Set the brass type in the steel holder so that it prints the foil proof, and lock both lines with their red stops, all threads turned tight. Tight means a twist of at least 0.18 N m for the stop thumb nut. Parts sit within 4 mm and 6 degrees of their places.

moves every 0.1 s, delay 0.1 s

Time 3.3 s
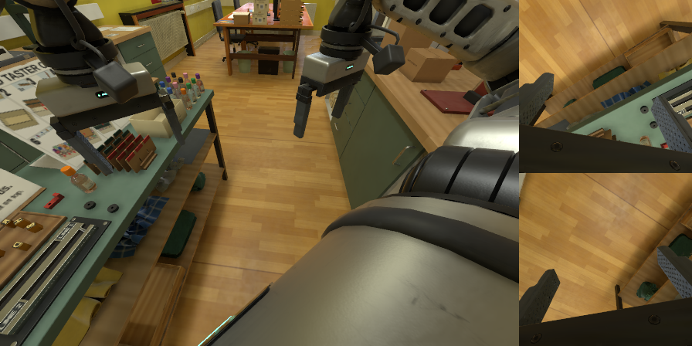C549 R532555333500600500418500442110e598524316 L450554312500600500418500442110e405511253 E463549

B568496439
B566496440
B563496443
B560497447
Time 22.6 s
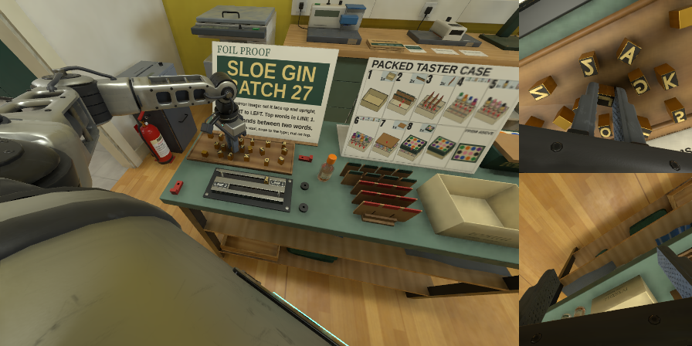C553 R604551231500600500416500554110e614519164 L479608358500600500435500576017e418541321 E531552

L500492500
L500478500
L502472497500494500500
L506478491500484500500
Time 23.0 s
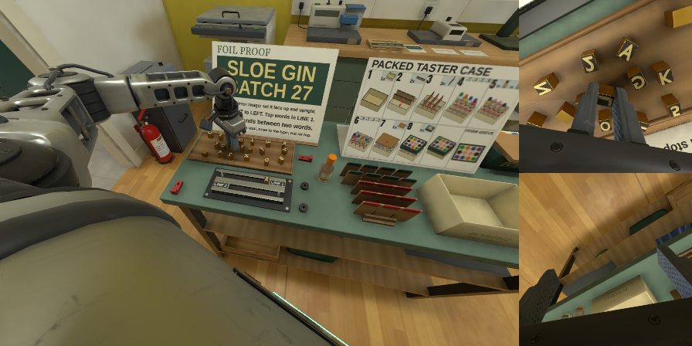C553 R604551231500600500416500554110e614519164 L479604358500600500435500576018e417540321 E531552

L510487484500472500500
L515492478500461500500
L518496474499454500500
L519498473499452500500e507501504
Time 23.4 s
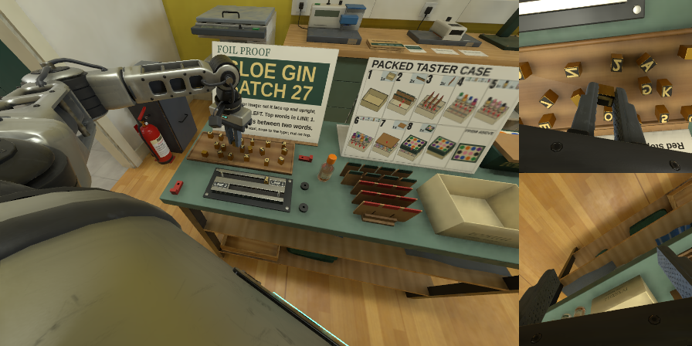C553 R604551231500600500416500554110e614519164 L483597351500600501411500545018e417539321 E531552

L519500473500451500500e507501504
L518500473500451500500
L518500473499451500500
L518500473500451500500
